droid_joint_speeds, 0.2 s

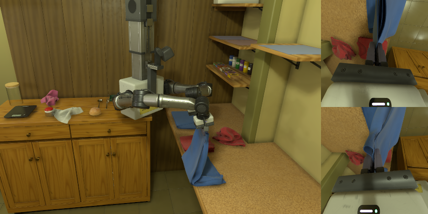R joints 115 20 -115 59 -53 80 69, 669 -145 267, 5 22 -97, -59 -78 -21, 5. L joints 100 4 -80 78 81 -99 27, 568 -66 267, 29 1 -96, -68 -70 -21, 5. Torso joints 388. Base. Camera 1275 -1133 891, -64 67 -39, 72 70 2

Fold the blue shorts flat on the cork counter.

[0.00, 0.00, 0.00, 0.00, 0.00, 0.00, 0.00, 0.98, 0.00, 0.00, 0.00, 0.00, 0.00, 0.00, 0.00, 1.00, 0.000, 0.001, 0.002, 0.00]
